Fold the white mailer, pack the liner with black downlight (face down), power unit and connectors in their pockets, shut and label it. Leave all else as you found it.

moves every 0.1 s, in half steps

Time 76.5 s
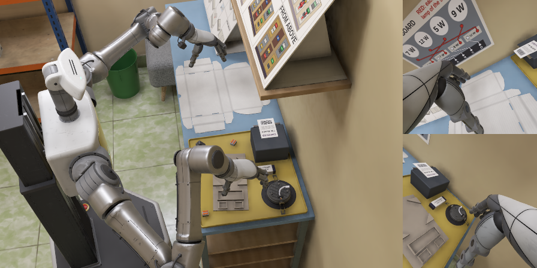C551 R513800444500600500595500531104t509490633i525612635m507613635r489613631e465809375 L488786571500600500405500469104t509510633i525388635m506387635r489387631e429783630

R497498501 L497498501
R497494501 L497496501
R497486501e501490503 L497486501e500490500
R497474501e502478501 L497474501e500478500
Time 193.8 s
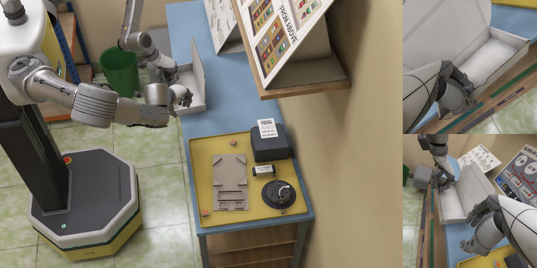C551 R459809536504600508547491588040t514523634i525578635m506579635r489579631e418708447 L443836596484599499402484492010t516463635i525437636m506436635r489437631e417741674

Lt501495500i500506500m500505500r500505500
Lt501495500i500506500m500505500r500505500
Lt501495500m500505500r500504500
Lt501494498i499505498m500501499r500504500
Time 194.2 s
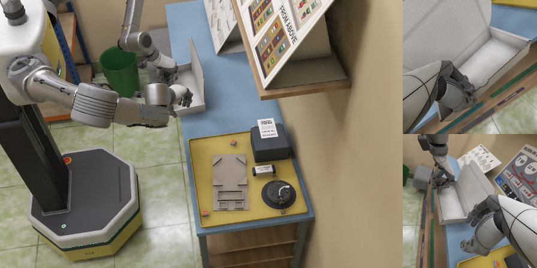C551 R459809536504600508547491588040t514523634i525578635m506579635r489579631e418708447 L443836596484599499402484492001t517460635i525442636m506442635r489443632e417741674

Lt502481492i497511495m500503497r500504500
Lt504470486i496517492m500506496
L498500500t504468484i496520490m499507496
Lt503469485m499507497r500507497e504494498
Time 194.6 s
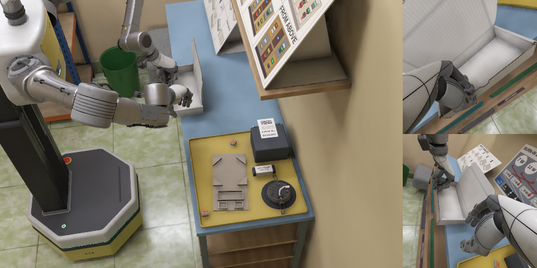C551 R459809536504600508547491588040t514523634i525578635m506579635r489579631e419708447 L443836596485599499402485492000t517456634i524443636m506444634r489446632e417741674

Lt503469485
Lt503469485
L498500502t503469484
L506498499t503469484
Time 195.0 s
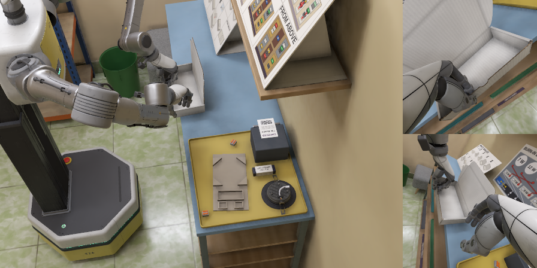C551 R459809536504600508547491588040t514523634i525578635m506579635r489579631e419708447 L443836596485599499402485492000t517457634i523443635m506445634r488448631e417740673

L516498499500502500500t503469484
L532498495500504500500t503469485
L545498492500506500500t502469485i498520491
L553498489500508500500t502469485r500504498
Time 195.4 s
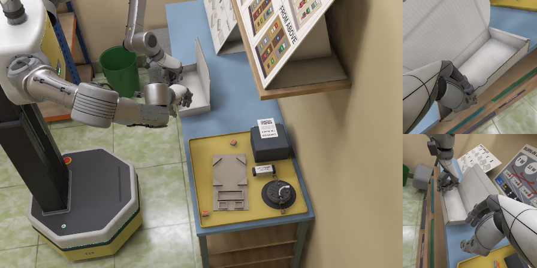C551 R459809536504600508547491588040t514523634i525578635m506579635r489579631e419708447 L449836595485599500401485495000t517457634i523443635m506445633r488448631e418739672

L553498489498508500500t502469485e510488479
L543498492498506500500t502469485i496519491e508492481
L530498495500504500500t501473488i497516493m500505498r501503498
L514498499t500488496i498507497m500502499r500501499
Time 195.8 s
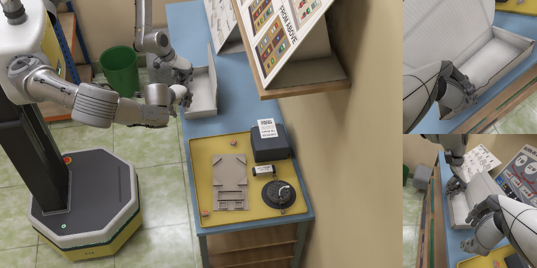C551 R459810536504600508547491588040t514523634i525578635m506579635r489579631e419708447 L458836594484599500401484499000t517457634i526444636m506445633r488448631e420738669

Lt500499500i498499500m500499500r500501500
L496498500t500500499r499500500
L494496501t500498499m500501500r500501500
L494494501t500498499m500501500
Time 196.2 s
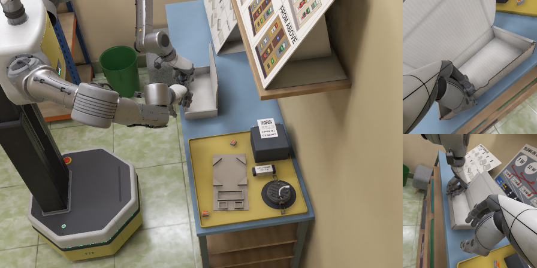C551 R459809536504600508547491588040t514523634i525578635m506579635r489579631e419708447 L459836593484599500401484499000t517460634i525442636m506444634r488447632e420738668

L496490502t500499500i500499500m500499500r500499500
L496486502t500503500i500494500m500494500r500495500
L494480501t500500499i500496500m500496500r500494500
L492454501t500503500i500494500m500495501r500494500
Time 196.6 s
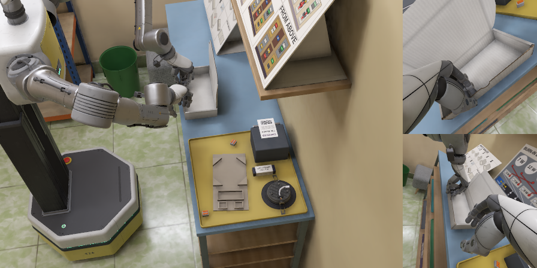C551 R459809536504600508547491588040t514523634i525578635m506579635r489579631e419708447 L459833593484599500401484500005t517461634i525438636m506440634r488443632e419736669

L493426507500502498500i500498500r501494500e487440513
L489418535498512496500t499505501i500496500m500494501r501492500
L480432568497522494500t499507500i500494500m500492501r501491500
L477454599495532490500t498510500i500491500m500489501r500491500
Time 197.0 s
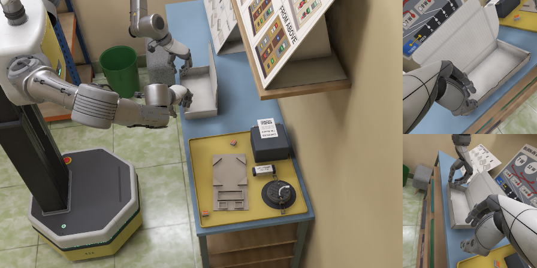C551 R459809536504600508547491588040t514523634i525578635m506579635r489579631e419708447 L457819600487599500401487508016t516465634i525433636m506434635r489434632e412724678

L474474613495536490500t498511500i500490500m501489500r500490500e402482614
L475484619495538490500t499509500i500491500m501491500r500490500e391484607
L475484617495538488500m500495500e384484595
L475484617495538488500
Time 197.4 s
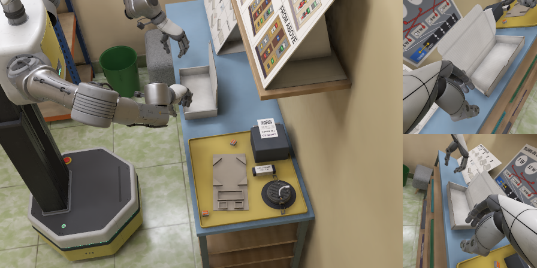C551 R459809536504600508547491588040t514523634i525578635m506579635r489579631e419708447 L452814620495600500405495531037t514476634i525423636m507422635r489423632e389721700

L475484617495538488500
L477484615495536490500
L476484609495534490500
L481486594495530492500
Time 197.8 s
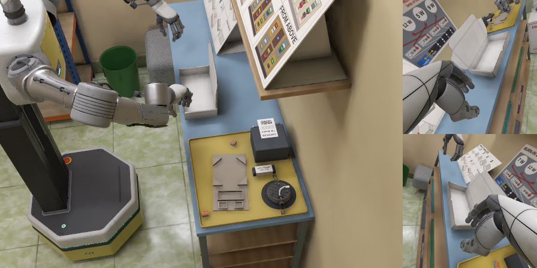C551 R459809536504600508547491588040t514523634i525578635m506579635r489579631e419708447 L446811647504600496418505558040t514477634i525421636m506421636r489421632e366715710

L485490576495526494500
L493492549498516496500
hold
L498500504
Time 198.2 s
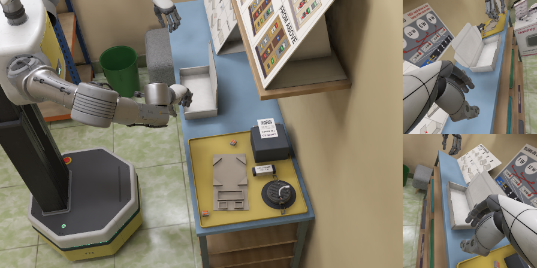C551 R459809536504600508547491588040t514523634i525578635m506579635r489579631e419708447 L444809657507600493427510567040t514477634i525421636m506421636r489421632e362706708

hold
hold
B504495500
B513483500
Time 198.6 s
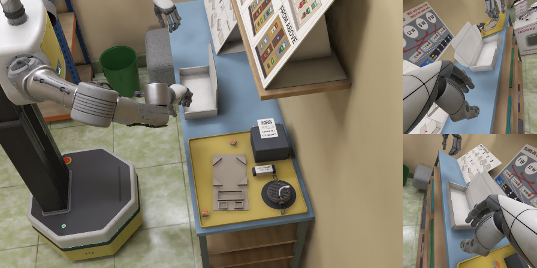C551 R459809536504600508547491588040t514523634i525578635m506579635r489579631e419708447 L444809657506600493427509567040t514477634i525421636m506421636r489421632e363705708

B522470500
B529462500
B531459500
B529462501
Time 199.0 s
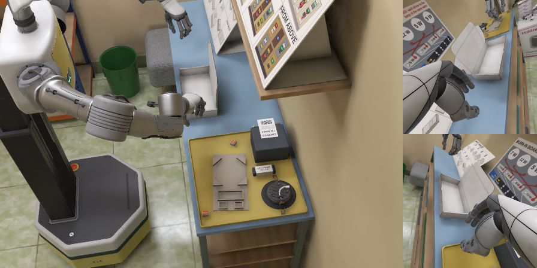C551 R471810525504600508547491588040t514523634i525578635m506579635r489579631e432709434 L456809646506600494426509567040t514477634i525421636m506421636r489421632e377705695

B522470501
B512483500
hold
hold
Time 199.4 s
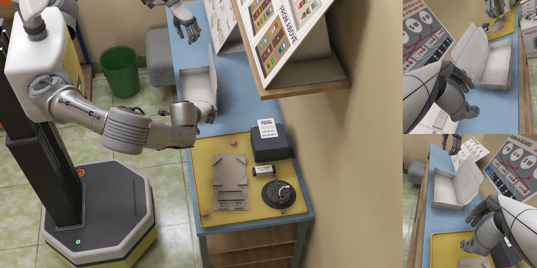C551 R480810515503600508547491588040t514523634i525578635m506579635r489579631e439708427 L465809636506600494426508567040t514477634i525421636m506421636r489421632e382705688

hold
hold
hold
hold
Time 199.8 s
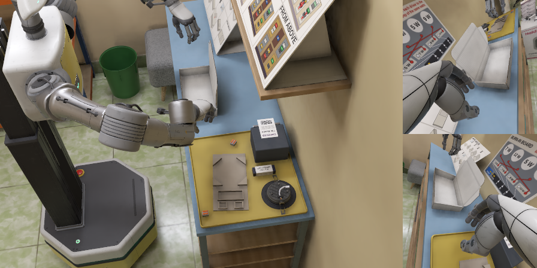C551 R480809516504600508547491588040t514523634i525578635m506579635r489579631e439708427 L465809637506600494426509567040t514477634i525421636m506421636r489421632e383705688

hold
hold
hold
hold
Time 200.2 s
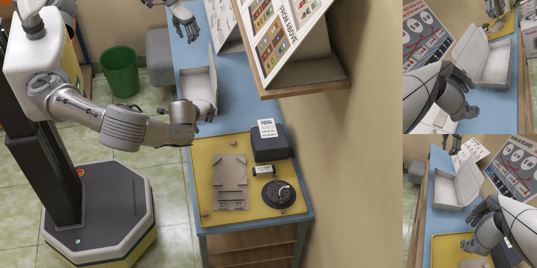C551 R480809516504600508547491588040t514523634i525578635m506579635r489579631e439708427 L464809637506600494426509567040t514477634i525421636m506421636r489421632e383705688

hold
hold
Re500508496
hold
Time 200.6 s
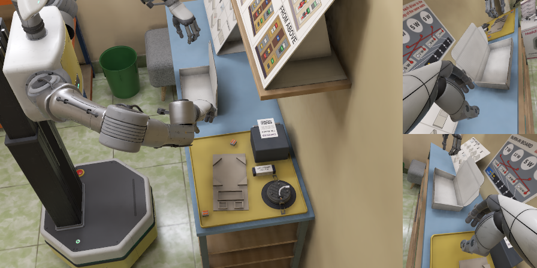C551 R480809516504600508547491588040t514523634i525578635m506579635r489579631e439708427 L464809637506600494426509567040t514477634i525421636m506421636r489421632e383705688

Re497516490
Re495520484
Re495524484
Re495524484
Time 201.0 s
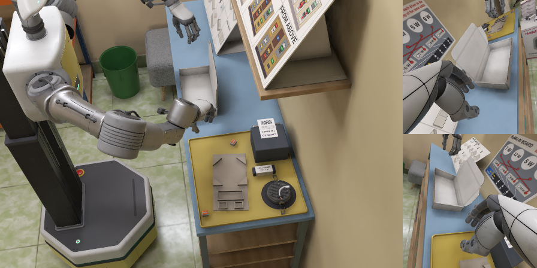C551 R480809516503600508547491588040t514523634i525578635m506579635r489579631e438711424 L464809637506600494426509567040t514477634i525421636m506421636r489421632e383705688

Re494530482
Re492536479
Re492540479
Re492546481
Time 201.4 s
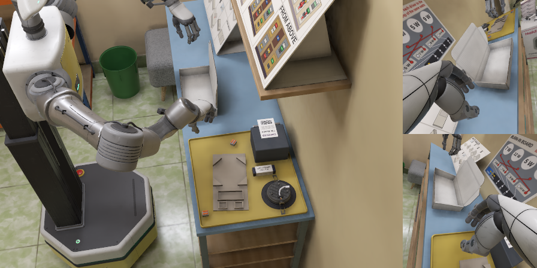C551 R480809516503600508547491588040t514523634i525578635m506579635r489579631e436718419 L464809637506600494426509567040t514477634i525421636m506421636r489421632e383705688

Re490552477
Re490558479
R498498500e490560479
Re490568483
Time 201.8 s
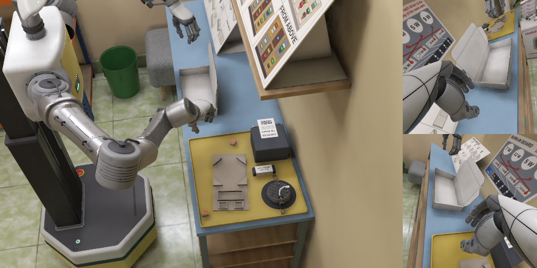C551 R480809516504600508547491588040t514523634i525578635m506579635r489579631e433729414 L464809637506600494426509567040t514477634i525421636m506421636r489421632e383705688

Re488568481
Re489572485
Re491578491
Re487582491
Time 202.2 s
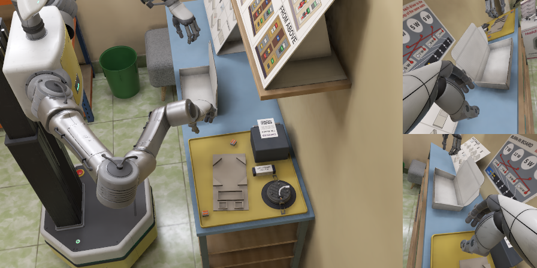C551 R480809516504600508547491588040t514523634i525578635m506579635r489579631e431744411 L464809637506600494426509567040t514477634i525421636m506421636r489421632e383705688

Re492560497
hold
hold
hold
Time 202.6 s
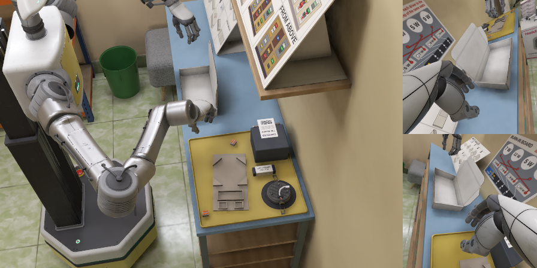C551 R480809516504600508547491588040t514523634i525578635m506579635r489579631e429751410 L464809637506600494426509567040t514477634i525421636m506421636r489421632e383706688

hold
R513506463498490500500t500497500i500503500m500503500r500503500
R528516429496482500500t500498500i500502500m500502500r500502500
R533516421496480500500t499495500i500505500m500505500r500505500
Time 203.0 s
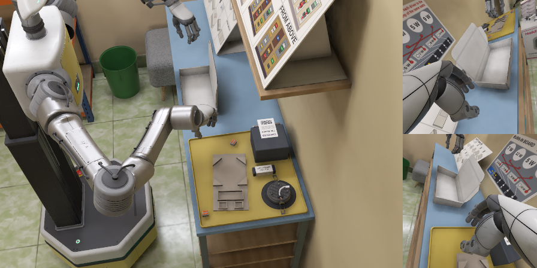C551 R483811509503600507541493591043t514521634i525580636m506581635r489581631e427747408 L464809637506600494426509567040t514477634i525421636m506421636r489421632e383705688

R530514431496482500500t500499500i500501500m500501500r500502500
R526512437496484502500t499496500i500504500m500504500r500504500
R528514435496484502500t500499500i500501500m500501500r500501500
R538520414494478501500t499496500i500505500m500504500r500504500
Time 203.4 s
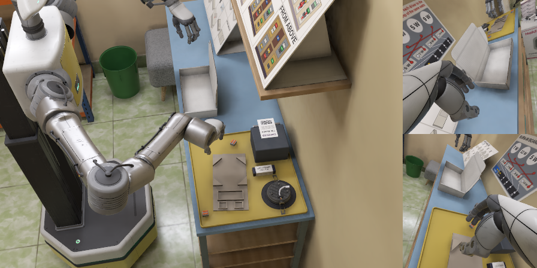C551 R490815495502600505529495595050t513518634i525584636m506584636r489584631e425742407 L464809637506600494426509567040t514477634i525421636m506421636r489421632e383706688

R546526391492470501500t500499500i500501500m500501500r500501500
R550528383492468503500t499496500i500504500m500504500r500504500
R548528389492470503500t500499500i500501500m500501500r500501500
R538532410494476503500t499496500i500504500m500504500r500504500
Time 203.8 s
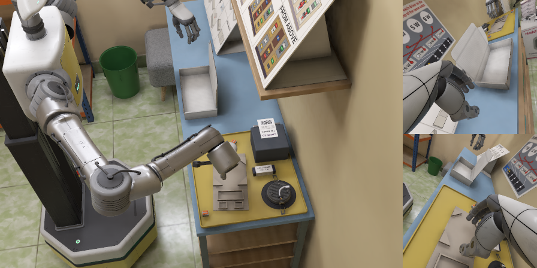C551 R500820473500600501508499600057t513515634i525587636m506587636r489588631e427746408 L464809637506600494426509567040t514477634i525421636m506421636r489421632e383706688

R526532435494484501500t499493500i500506500m500507500r500507500
R511522467t498490500i500510500m500510500r500510500
R501508490496498500500t499491500i500508500m500508500r500509500
Rt499495500i500505500r500505500
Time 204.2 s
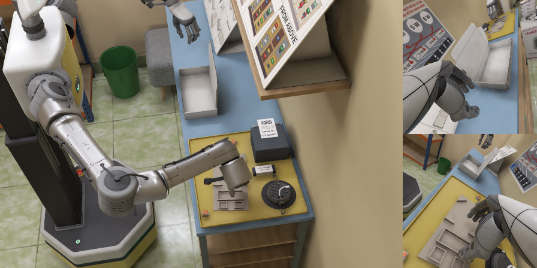C551 R504825464500600499501501600075t511505634i525597636m507597636r489597631e429750410 L464809637506600494426509567040t514477634i525421636m506421636r489421632e383706688

hold
hold
hold
R498498498
hold
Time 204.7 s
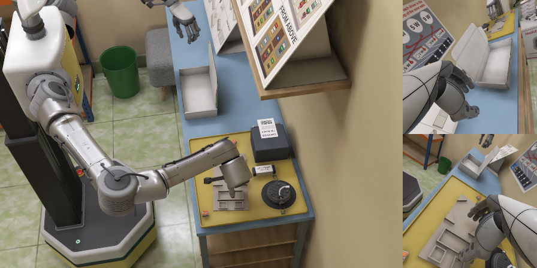C551 R504825464500600498501502600079t511503634i525598636m507598636r489599631e429750410 L464809637506600494426509567040t514477634i525421636m506421636r489421632e383705688

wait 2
Ri499501500
Rt500497500i498505500m499486497r500492500
Rt499492500i495509500m499463480r499466490
Rt498489500i493511499m500455460r500447464
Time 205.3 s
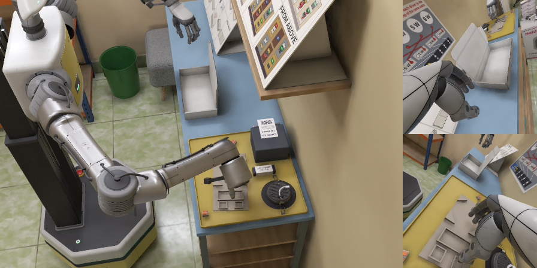C551 R504825464500600498501502600078t511501634i523602636m506589633r489593631e429750410 L464809637506600494426509567040t514477634i525421636m506421636r489421632e383705688

Rt499490499i494508498m501467451r500457446
Rr502481457
Rr501497480
Rr501500493
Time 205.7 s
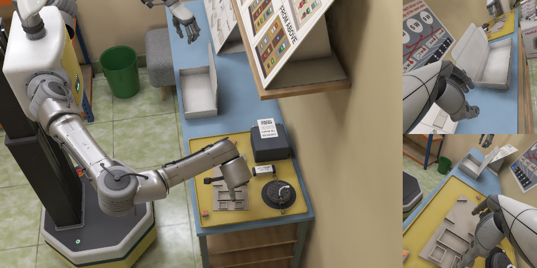C551 R504825464500600498501502600073t509490633i517612634m507547581r489543576e429750410 L464809637506600494426509567040t514477634i525421636m506421636r489421632e383705688

Rm500500499r500501496
hold
hold
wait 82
R498500500t501504501i500497502
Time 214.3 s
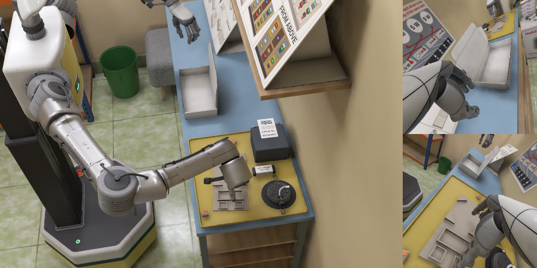C551 R504825464500600498501502600073t509490633i517612634m507547580r489544572e429750410 L464809637506600494426509567040t514477634i525421636m506421636r489421632e383705688

R498502500i500493502
R498506500t501507500i500492501
R498508500t501507500i500493500
R498508500t501508500i499496500
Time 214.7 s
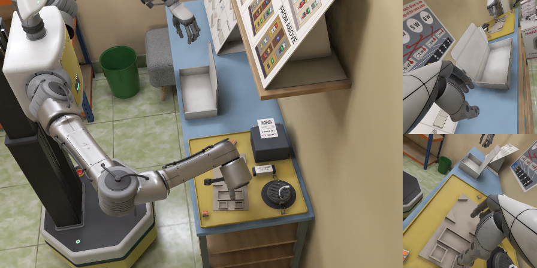C551 R504827464500600498501502600060t510499634i517602635m507547580r489544572e429751410 L464809637506600494426509567040t514477634i525421636m506421636r489421632e383705688

R500506500i500494500
R500506500t501505500i500494500
R498506500t501506500i500494500
R498506500t502508496i500494497
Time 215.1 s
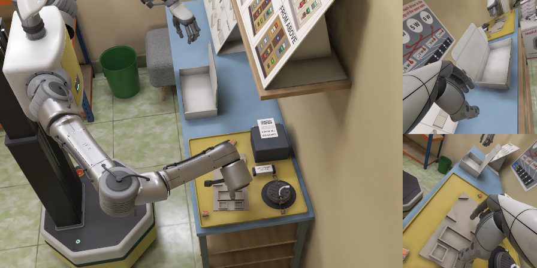C551 R505829463500600498501502600049t511506634i516595635m507547580r489544572e430752410 L464809637506600494426509567040t514477634i525421636m506421636r489421632e383705688

R498506500t502510493i500494495e509500505
R498508500t503510490i500492492
R498508500t502509492i500492491
R496508502t502509495i500491493
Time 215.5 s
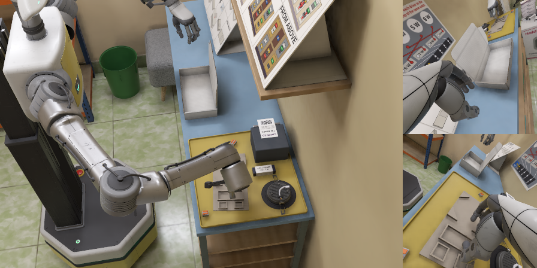C551 R505830463500600498501502600032t514518624i516585627m507547580r489544572e430752411 L464809637506600494426509567040t514477634i525421636m506421636r489421632e383705687

R498508500t502508498i501491497
R498510500i501490500
R498514500i501489500
R498518500t501503500
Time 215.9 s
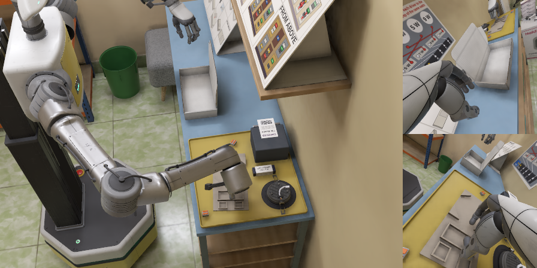C551 R505834464500600498501502600017t516526622i518571624m507547580r489544572e431753411 L464809637506600494426509567040t514477634i525421636m506421636r489421632e383705687

R498522500t501504500i501495500
R498528500t501506500i500496500
R498532500i500497500
R498522500t501504500i500498500
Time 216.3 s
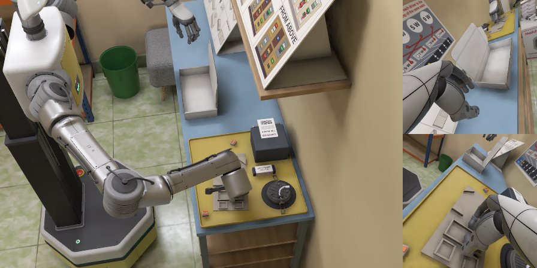C551 R505839464500600498501502600009t517532621i518567624m507547580r489544572e431757412 L464809637506600494426509567040t514477634i525421636m506421636r489421632e383705687

Rt501504501
Rt500501500i501497499m500500499r500500499
Rt500504499i501494497m500500497r500500497
Rt500504499i501493498m500500496r500500497
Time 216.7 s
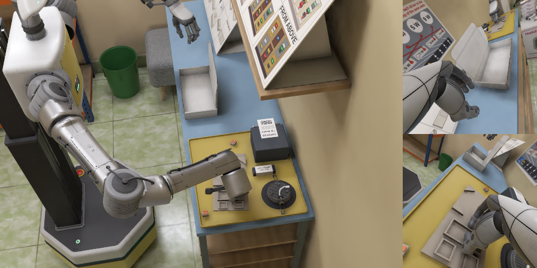C551 R505840464500600498501502600004t517535621i519563622m507547578r489544570e431757412 L464809637506600494426509567040t514477634i525421636m506421636r489421632e383705687

Rt500504499m500500496r500500497
Rt500503500m500500497r500500497
Rt500503499i500497499m500500497r500500497
Rt500503500m500500497r500500497
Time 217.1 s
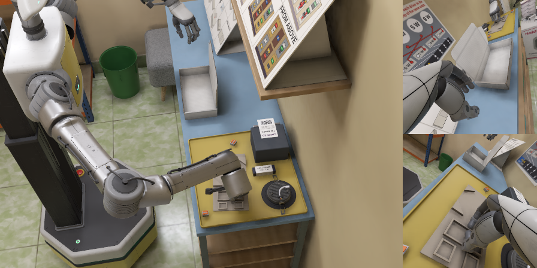C551 R505840464500600498501502600000t518538621i519559622m507547573r489544566e431757412 L464809637506600494426509567040t514477634i525421636m506421636r489421632e383705687

Rt500503500i501497500m500500497r500501497
Rt500502500m500500497r500501497
Rt500503500i501497500m500500497r500501497
Ri500497499m500501498r500501497
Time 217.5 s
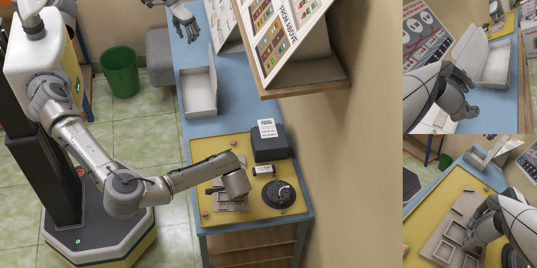C551 R505840464500600498501502600000t518541621i520557622m507547570r489545562e431757412 L464809637506600494426509567040t514477634i525421636m506421636r489421632e383705687

Rt500503500i500497499m500501498
Rt500503499i500496499m500501499r500501499
Rt500503499m500501499r500501499
R498498498t500503499
R498494498t500504499
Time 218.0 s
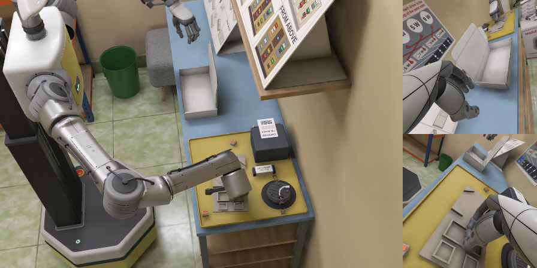C551 R505840463500600498501502600000t518541621i520556622m507548568r489547560e431757412 L464809637506600494426509567040t514477634i525421636m506421636r489421632e383705687

R498492500t500504499
R498490502t500504499i501496498
R498484500t500504499
R498476500t500504499
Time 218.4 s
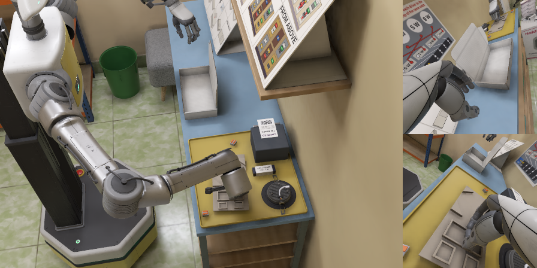C551 R505838463500600498501502600000t518541622i520556623m507548568r489547560e431756412 L464809637506600494426509567040t514477634i525421636m506421636r489421632e383705687

R498472500t500504498
R498472502t500504498i501495498
R498478502t500504498
hold
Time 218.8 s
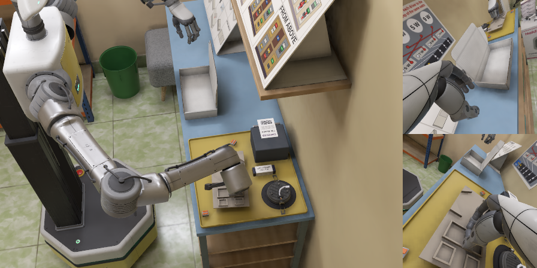C551 R505833464500600498501502600000t518541621i520556623m507548568r489547560e430754411 L464809637506600494426509567040t514477634i525421636m506421636r489421632e383705687

hold
hold
R497472506
R495444512e504470500
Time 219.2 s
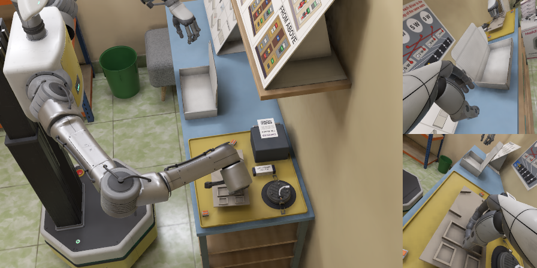C551 R505830464500600498501502600000t518541621i520556623m507548568r489547560e430753411 L465809637506600494426509567040t514477634i525421636m506421636r489421632e383705687

R494422519500498500500
R492416521502498500500
R492410523
R492410523
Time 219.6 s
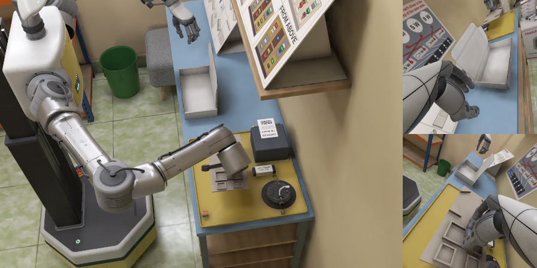C551 R503812469500600499500501600000t518541621i520556623m507548568r489547560e429745409 L464809637506600494426509567040t514477634i525421636m506421636r489421632e383705688

R489414529
R484422540502498502500t500504499i500497499m500500501r500500501e507466505
R473442555
R462464570502498500500t500504499m500500502r500499502
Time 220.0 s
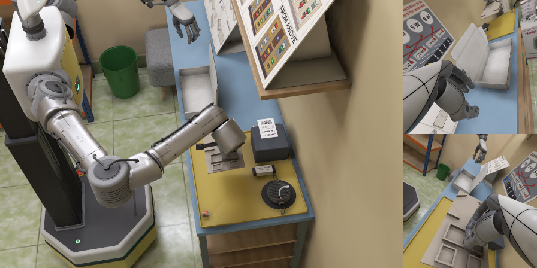C551 R499798478500600499499501600000t518542621i520555623m507548569r489547561e428737409 L464809637506600494426509567040t514477634i525421636m506421636r489421632e383705688

R455484578t500504499i501496498
R455494580t500504499i500496498
R453498581t500504499m500500499r500501499
R453498581502498502500t500504499
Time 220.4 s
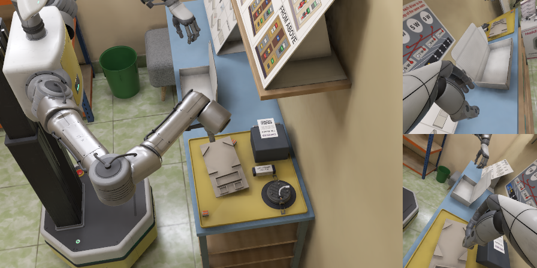C551 R489797495500600499499501600000t518543622i520555623m507548569r489546561e429737410 L464809637506600494426509567040t514477634i525421636m506421636r489421632e383705688

R453498581t500504499i501495498m500500498e522502516
R453500581502498500500r500500499e524502518
R453498581t500505499e526506520
R453498581t500505498e532510525
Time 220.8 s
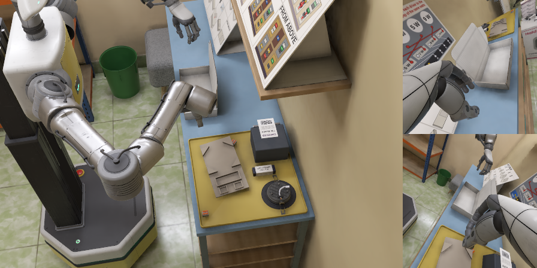C551 R481797509500600500498500600000t518543622i520555623m507548568r489547560e434737414 L464809637506600494426509567040t514477634i525421636m506421636r489421632e383705687

R455498580504498500500t500506498i501495497e532512525
R459500582t500506498
R466500585t500505498
R472498587
